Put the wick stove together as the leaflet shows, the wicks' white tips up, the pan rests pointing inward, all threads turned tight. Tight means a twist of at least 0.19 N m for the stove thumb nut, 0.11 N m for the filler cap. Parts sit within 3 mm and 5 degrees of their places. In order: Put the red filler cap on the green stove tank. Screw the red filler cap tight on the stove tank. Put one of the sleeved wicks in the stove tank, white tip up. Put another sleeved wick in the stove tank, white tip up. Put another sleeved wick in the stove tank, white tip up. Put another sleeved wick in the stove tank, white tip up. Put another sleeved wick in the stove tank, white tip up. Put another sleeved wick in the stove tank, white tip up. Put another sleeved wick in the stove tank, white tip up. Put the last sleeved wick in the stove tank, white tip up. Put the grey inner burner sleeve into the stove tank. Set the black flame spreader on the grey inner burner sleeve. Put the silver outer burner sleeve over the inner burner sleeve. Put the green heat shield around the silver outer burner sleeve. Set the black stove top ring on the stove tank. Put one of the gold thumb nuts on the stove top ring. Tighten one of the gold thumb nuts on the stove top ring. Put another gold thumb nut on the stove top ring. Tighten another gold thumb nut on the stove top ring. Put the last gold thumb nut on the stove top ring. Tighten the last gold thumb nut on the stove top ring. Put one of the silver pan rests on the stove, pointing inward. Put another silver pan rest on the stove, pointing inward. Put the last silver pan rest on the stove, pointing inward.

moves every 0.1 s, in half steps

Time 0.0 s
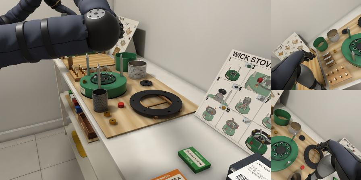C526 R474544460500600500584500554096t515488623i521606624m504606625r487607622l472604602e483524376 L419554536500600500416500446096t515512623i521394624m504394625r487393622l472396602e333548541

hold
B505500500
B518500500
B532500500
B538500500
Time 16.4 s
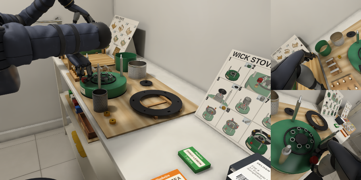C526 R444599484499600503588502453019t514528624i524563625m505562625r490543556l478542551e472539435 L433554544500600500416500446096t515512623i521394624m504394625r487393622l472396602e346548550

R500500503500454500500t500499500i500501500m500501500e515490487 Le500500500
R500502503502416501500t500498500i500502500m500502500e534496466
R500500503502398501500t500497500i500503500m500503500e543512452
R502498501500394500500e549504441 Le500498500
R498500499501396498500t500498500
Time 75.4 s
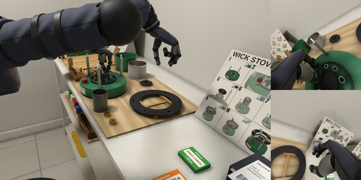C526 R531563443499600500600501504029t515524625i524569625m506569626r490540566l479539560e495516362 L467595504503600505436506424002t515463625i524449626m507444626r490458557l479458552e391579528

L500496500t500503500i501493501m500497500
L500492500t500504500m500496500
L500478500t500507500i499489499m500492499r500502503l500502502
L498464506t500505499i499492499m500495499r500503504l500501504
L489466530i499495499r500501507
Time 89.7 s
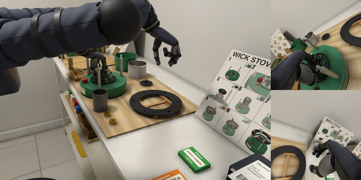C526 R531563443499600500600501504029t515524625i524569625m506569626r490540566l479539560e495516362 L461593485501600506436506424019t515470624i524436626m507436625r490459564l479461559e407536533

L498464506e493466505
L501466531r500501502e476452517
L505474562e454466533
L499486588497500500500e427482547
L493496603
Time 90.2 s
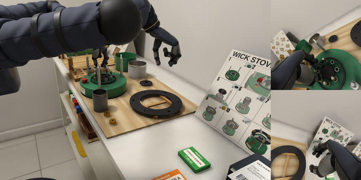C526 R531564443499600500600501504029t515524625i524569625m506569626r490540566l479539560e495516362 L461587500501600505436505424019t515470624i524436626m506436625r490460566l479461560e397528540

L477502607497500500500
L462506600497500500500
L441512588497500500500
L425518576497500500500
L412522558
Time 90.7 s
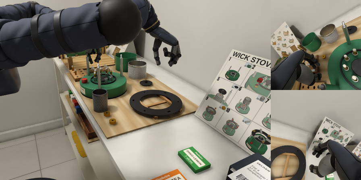C526 R531563443499600500600501504029t515524625i524569625m506569626r490540566l479539560e495516362 L446590524501600502435502424019t515470624i524436626m506436625r490460566l479461560e367531550

L404526541499500502500
L399530525498500503500
L403536513
L427542506
L453548501497500500500
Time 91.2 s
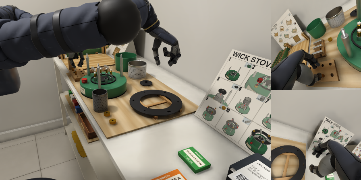C526 R531563443499600500600501504029t515524625i524569625m506569626r490540566l479539560e495516362 L423600529500600501435501424019t515470624i524436626m506436625r490460566l479461560e338536550

L480546500
L496538499500500500500
L500522500
hold
hold
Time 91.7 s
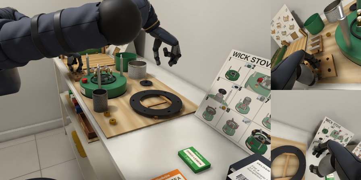C526 R531563443499600500600501504029t515524625i524569625m506569626r490540566l479539560e495516362 L421607529500600500435500424019t515470624i524436626m506436625r490460566l479461560e336539549

hold
Lt500496500i500505500m500504500
Lt500495500i500506500
Li500506500m500504500
Lt500496500i500506500m500505500
Lt500496500i500506500
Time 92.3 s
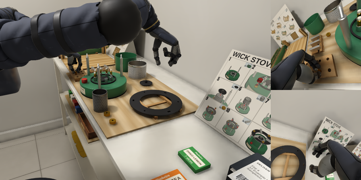C526 R531563443499600500600501504029t515524625i524569625m506569626r490540566l479539560e495516362 L421607529500600500435500424007t515465624i524443626m507442625r490460566l479461560e336539549

Lt500496500i499506499m500505500
Lt500499500m500505500
Lt500497499m500501499
Lt501492497i499503499m499501498r500500498l500500498
Lt501491497r500500497l501500497
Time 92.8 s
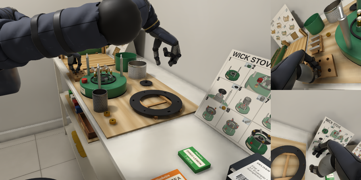C526 R531563443499600500600501504029t515524625i524569625m506569626r490540566l479539560e495516362 L421606529500600500435500424002t515463624i524448625m506444625r490460566l479461559e336539549

L500498500i499504499m500503499
L500482500m500504499r500500497l501500497
L501462498t500494499r500500497e497482500
L510442500l500500498
L523428500t500494498m500504498r499500497l500499498
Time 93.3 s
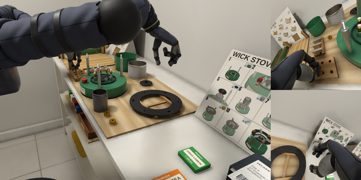C526 R531563443499600500600501504029t515524625i524569625m506569626r490540566l479539560e495516362 L422599529500600500435500424000t515462624i524448626m506444625r491460561l479461555e336536549

L545426492
L565430485
L581444477503500500500r500499499l500499499
L587460467e610470502
L589474455501500498500e615474493
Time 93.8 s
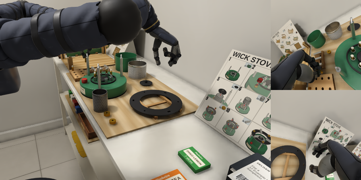C526 R531563443499600500600501504029t515524625i524569625m506569626r490540566l479539560e495516362 L440582524500600501435501424000t515462624i524449626m506445625r490459558l478459553e357529551

L586484445502500497500i500502499r500499499e618484483
L578496437e613492476
L573504430e609496468
L565510421502500497500e604498462
L554514415
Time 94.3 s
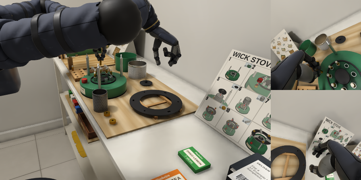C526 R531563443499600500600501504029t515524625i524569625m506569626r490540566l479539560e495516362 L461582506502600503435504424000t515462624i524449625m506444625r490459558l478459553e388526544

L544518412t499496499i499501500m500503499r500499500
L535522413501500498500t499495499
L520522432t499496499r500500501l500500501
L506520454500500497500
L500510477r500500501
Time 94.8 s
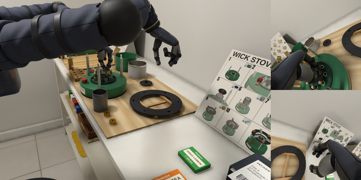C526 R532563443499600500600501504029t515524625i524569625m506569626r490540566l479539560e495516362 L469587486503600504435505424001t515462624i524448626m506444625r490458558l478459553e407530532

hold
hold
L500500500
L500502500
L498504499501500498500
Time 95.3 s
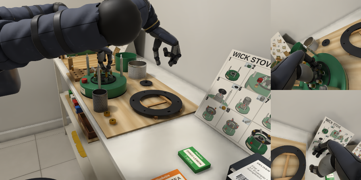C526 R531563443499600500600501504029t515524625i524569625m506569626r490540566l479539560e495516362 L469588485504600504435506424001t515462624i524448626m506444625r490458559l478459554e408531532

L497508500504500498500e505496494
L498512499
L498514499
L500520500
L500524500
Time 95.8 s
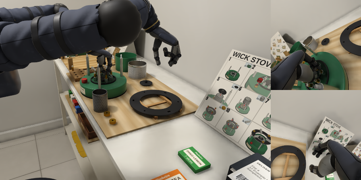C526 R531563443499600500600501504029t515524625i524569625m506569626r490540566l479539560e495517362 L469592485504600506435507424001t515462624i524448626m506444625r490458559l478459554e409532531

L500524500
L500520500
hold
hold
Lt500496499
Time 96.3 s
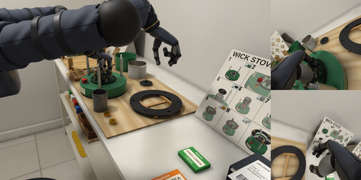C526 R531563443499600500600501504029t515524625i524569625m506569626r490540566l479539560e495517362 L469595485505600506435507424001t515462624i524448626m506444625r490458559l478459554e409534531

Lt500499500i500501500m500501500
L500500500t500501500i500499500m500499500
Lt500502500i500498500m500498500
L500496500t500503500i500495500m500496500
L500492500t500504500i500495500m500496500
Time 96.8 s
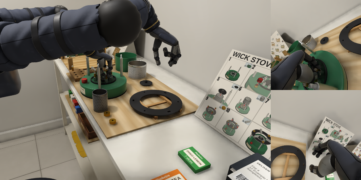C526 R531563443499600500600501504029t515524625i524569625m506569626r490540566l479539560e495517362 L469594485504600506435507424007t515465625i524445626m506441625r490458559l478459554e409534531

L500478500t500506500i500490500m500494500r500501503l500500502
L498466506t500504500m500496500r500502503
L496464528500504500500i500495500m500498500r500502504
L494470556500508500500r500501503l500500502
L487482581497514500500e418482555
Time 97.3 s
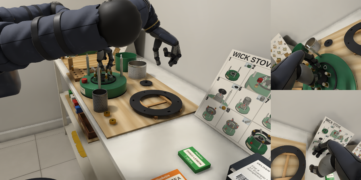C526 R532563443499600500600501504029t515524625i524569625m506569626r490540566l479539560e495517362 L468587494505600505432507427018t515470625i524437626m506437625r490460564l478459557e403530536

L481492599497518500500r500499502l501501503
L473500603499520502500l501502503
L463502598499520502500r500500502l500501501
L454506594499520502500l500501501e383504535
L445510589499522502500
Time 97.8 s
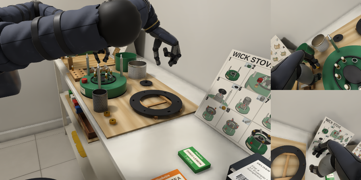C526 R531564443499600500600501504029t515524625i524569625m506569626r490540566l479539560e495517362 L458587521504600503419505441018t515470625i524437626m506437625r490460566l479461560e373530549

L435512583499522502500
L425514576498522503500
L417518564499522504500
L412520553500520503500
L409520545499520502500
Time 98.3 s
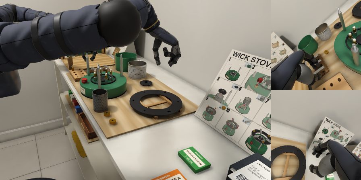C526 R531563443499600500600501504029t515524625i524569625m506569626r490540566l479539560e495517362 L436592539502600501409502459018t515470625i524437626m506437625r490460566l479461560e338534550

L405524537499520502500
L404528529500518503500
L410532521500516503500
L433536511499512502500
L459540506499508502500
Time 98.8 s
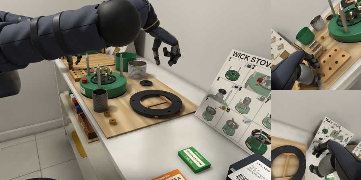C526 R531563443499600500600501504029t515524625i524569625m506569626r490540566l479539560e495517362 L414601544501600500404501472018t515470625i524437626m506437625r490460566l479461560e312538539

L482540504
L496536502
L500520500
hold
hold
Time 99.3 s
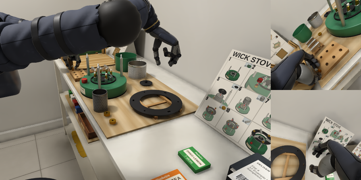C526 R531563443499600500600501504029t515524625i524569625m506569626r490540566l479539560e495517362 L412607545500600500404500473018t515470625i524437626m506437625r490460566l479461560e311538539

Lt500495500i500505500m500505500
Lt500494500i500506500
L500500497t500494500i500507500m500506500
Lt500495500i500507500m500506500
Lt500495500i500507500m500506500
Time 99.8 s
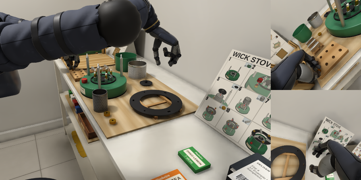C526 R531563443499600500600501504029t515524625i524569625m506569626r490540566l479539560e495517362 L412607544500600500404500473004t515463625i524445626m506444626r490460566l479461560e311538539

Lt500498499m500506499
Lt501495498i499503498m500502498r500500499l500500499
Lt501491497i498503498m500502498r500500497l501500498
Lt501490497i499502498l501500497
Lm500503499r500500497
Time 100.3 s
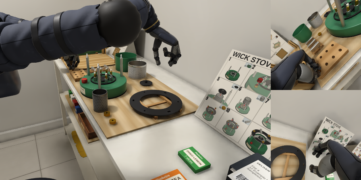C526 R531563443499600500600501504029t515524625i524569625m506569626r490540566l479539560e495517362 L412607544500600500404500473001t514463625i523449626m506446625r490460564l479461558e311538539

Lt502492498i500501499r500500497l500500497
L500496500
L500480500r500499498l500499498
L506460499
L529450489500502500500
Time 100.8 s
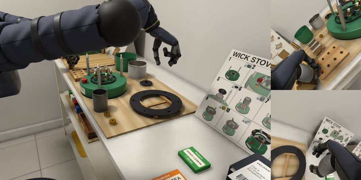C526 R531563443499600500600501504029t515524625i524569625m506569626r490540566l479539560e495517362 L413601544500600500404500473000t514463625i524449626m507446625r491459560l479460554e310538538

L557448479500504500500
L579450468500504500500
Re500498500 L592454460501504498500e593480540
L594460452501506498500e601472536
L592462445501506498500
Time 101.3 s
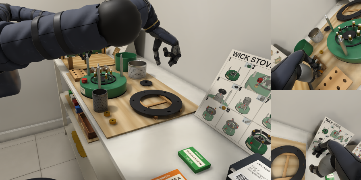C526 R531563443499600500600501504029t515524625i524569625m506569626r490540566l479539560e495517362 L436588534501600501402501478000t514463625i524449626m507446625r491459560l479460554e331534548

L589468438500506497500
L586472433500506497500
L582476427500506497500
L577478421500506497500e608478496
L572484414501506498500e608480488
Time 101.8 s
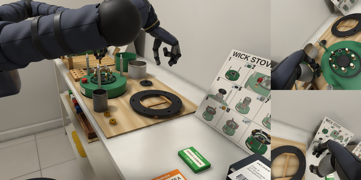C526 R531563444499600500600501504029t515524625i524569625m506569626r490540566l479539560e495517362 L459581514502600500401502484000t514463625i524449626m507446625r491459560l479460554e361528551

L568490411502506497500e607486480
L562504409501504496500e601496475
L554516412500504497500e595502470
L535530436498504499500e567512476
L518536464
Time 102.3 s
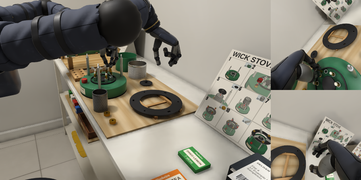C526 R532564443499600500600501504029t515524625i524569625m506569626r490540566l479539560e495516362 L474586493504600501401504488000t514463625i524449626m507446625r491459560l479460554e387527545

L507524485500502497500t503492498i500500499r499499499l500499500
hold
hold
hold
L502502501499500507500
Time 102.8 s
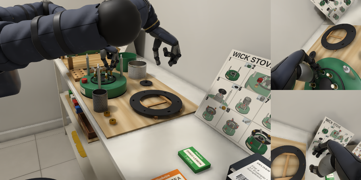C526 R531563443499600500600501504029t515524625i524569625m506569626r490540566l479539560e495517362 L474588492504600501401504488000t515463625i524449626m507446625r490459560l478459554e389529544

L503504500500500513500
L504504498501500511500
L503504500501500508500
L500506500
L498512499
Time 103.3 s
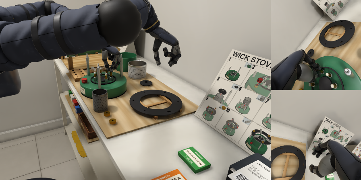C526 R531563443499600500600501504029t515524625i524569625m506569626r490540566l479539560e495517362 L474589491496600501401496488000t515463625i524449626m507446625r490459560l478459554e392528542

L500520500
L500524500
L500524500
L500520500
L500510500
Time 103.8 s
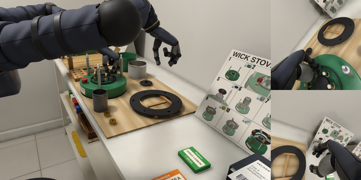C526 R531563443499600500600501504029t515524625i524569625m506569626r490540566l479539560e495517362 L474595492496600501401496488000t515463625i524449626m507446625r490459560l478459554e392532542

hold
hold
Lt501496499m500502499
L500498500t500501500m500501500
Lt500501500i500498501m500498500
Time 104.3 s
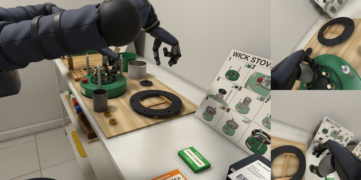C526 R531563443499600500600501504029t515524625i524569625m506569626r490540566l479539560e495517362 L474595491496600501401496488002t514465625i524450625m507446626r490459560l478459554e392532542

Lt500502500i501494502m500497500
L500496500t500502499i501494501m500496499
L500490500t501507500i501488500m500492500r500500502l500501501
L498476499t501514499i500482499m500485500r500501503l500501503
L495462496t500520499i500476498m500480500r500502503l501502503e500474497
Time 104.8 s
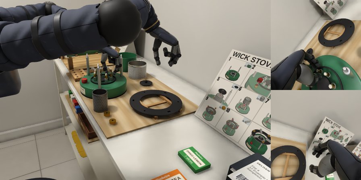C526 R531563443499600500600501504029t515524625i524569625m506569626r490540566l479539560e495517362 L474591491496600501401497488028t515476625i524434626m507432625r490459562l478460556e392531542

L484450482t500523500i499474499m500476500r500501503l501501503e497464498
L468446462t500523500i499476500m500477500
L456452440t500514500i500485500r500500502l500500502
L453466420498500499500r500500502
L463482408
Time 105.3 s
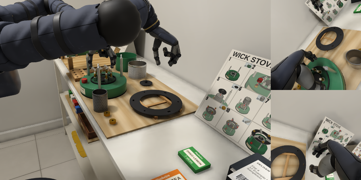C526 R531563443499600500600501504029t515524625i524569625m506569626r490540566l479539560e495517362 L466580479497600501401497488079t515500624i524406626m507406625r490460565l479461559e394523540

L475496402498500499500e563482455
L493508398500500497500
L509520401
L522538410
L526550424498500499500
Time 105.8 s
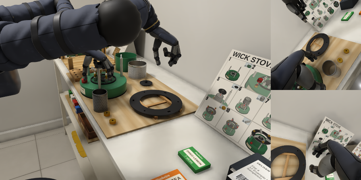C526 R531563443499600500600501504029t515524625i524569625m506569626r490540566l479539560e495517362 L466585450499600500401499488080t515501624i524406626m507405625r490460566l479461560e414523525

L520552452e542528457
L509544479
L502524494
hold
L500500500
hold
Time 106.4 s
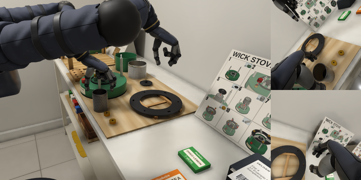C526 R531563443499600500600501504029t515524625i524569625m506569626r490540566l479539560e495517362 L468593445500600500401499488080t515501624i524406626m507405625r490460566l479461560e420528519

L500502500t500496500i500503500m500504500
L499510502t500495500i500504500m500505500
L499516502t500495500i500504500m500505500
L499518502t500495500i500504500m500505500
L500518500t500495500i500504500m500505500
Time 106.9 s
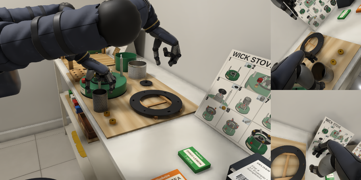C526 R531563443499600500600501504029t515524625i524569625m506569626r490540566l479539560e495517362 L468596445499600500401499488069t515495624i524411626m507411625r490460566l479461560e420530519

L500514500501500498500t500495500i500504500m500505500
L498512499t500496500i500504500m500505500
L498510499t500496500i500504500m500505500
L500506500t500496500i500504500m500505500
Lt500501500i500504500m499500500
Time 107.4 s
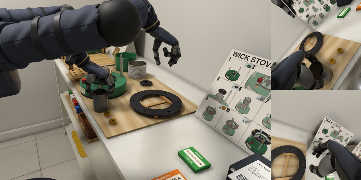C526 R531563443499600500600501504029t515524625i524569625m506569626r490540566l479539560e495517362 L468599445500600500401500488058t515490624i524417626m507418625r490460566l479461560e421532518

Li500505500m500499500
Li500501500
Lt500494500i500501500m500503500r500500499
Lt501489499i499503499m500505499r500500497l501499498
Lt501488499i499504499m500506499
Li499506500m500506499r500500497l501500497
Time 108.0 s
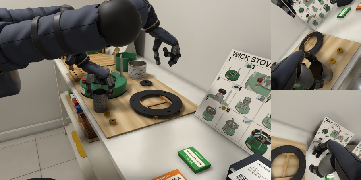C526 R531563443499600500600501504029t515524625i524569625m506569626r490540566l479539560e495517362 L468599445500600500401500488055t515489624i524419625m506419625r490460564l479460558e421532518

L500500500i500506500r500500497l501500497
Lr500500497
L499496502t500489500m500506499r500500497l500500498
L499474502r500499497l500500498
L500448503e492462507
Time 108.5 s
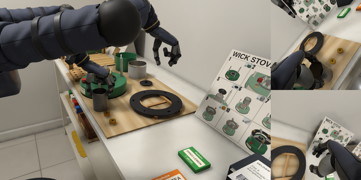C526 R531563443499600500600501504029t515524625i524569625m506569626r490540566l479539560e495517362 L468597446500600500401500488055t515489625i524419626m506419625r490460559l479460554e421531519

L505422509r500499498l500499498
L510402516
L516398528
L519406543r500499499l500499499e465450526
L521418560e456458534
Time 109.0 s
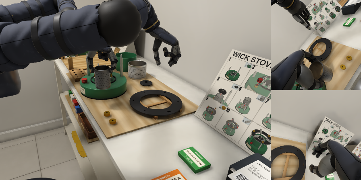C526 R531563443499600500600501504029t515524625i524569625m506569626r490540566l479539560e495517362 L472572452500600500401500488055t515489625i524419626m506419625r490459557l478459552e414517523

L523430574
L516450589r499499499l500499499
L506468599
L488494603
L474514601e421520555
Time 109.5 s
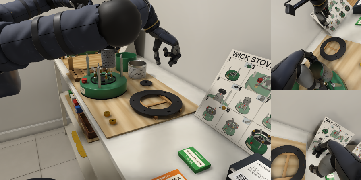C526 R531563443499600500600501504029t515524625i524569625m506569626r490540566l479539560e495517362 L474561476500600500401500488055t515489625i524419626m506419625r490458556l478458551e398516537

L461534592
L458546576
L468548551
L482540526
L493524509
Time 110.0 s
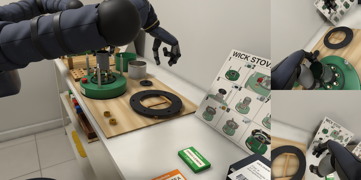C526 R531563444499600500600501504029t515524625i524569625m506569626r490540566l479539560e495517362 L465572494500600500401500488055t515489625i524419626m506419625r490458556l478458551e381524546

L497508500
hold
hold
L500500503499500502500
L502504504
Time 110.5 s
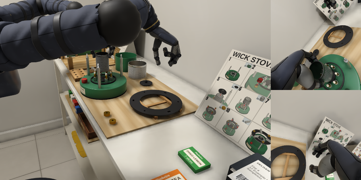C526 R531563443499600500600501504029t515524625i524569625m506569626r490540566l479539560e495517362 L465573494500600500401500488055t515489625i524419626m506419625r490458556l478458551e380525547

L500514503499500502500
L500524500
L500530500
L500532500
L500532500e503510500
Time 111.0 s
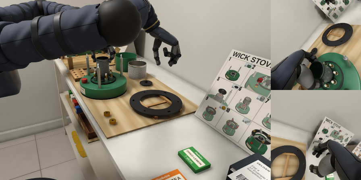C526 R531563443499600500600501504029t515524625i524569625m506569626r490540566l479539560e495517362 L465580495499600499401499488055t515489625i524419626m506419625r490458556l478458551e381528547

L498530499
L498526499
L500520500
L500510500
hold
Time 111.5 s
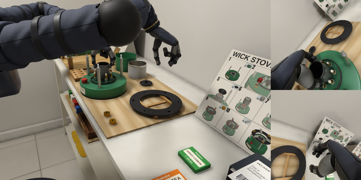C526 R531563443499600500600501504029t515524625i524569625m506569626r490540566l479539560e495517362 L465586495499600499401499488055t515489625i524419626m506419625r490458556l478458551e381531547

hold
R497512520500488500500 Lt500494500i500503500m500503500
R493528545500476500500 L500498500t501500500i500501500m500501500
R488544567500464500500 Lt500501500i500498500m500499500
R484552582500456500500 L500492500t500502500i500497500m500497500
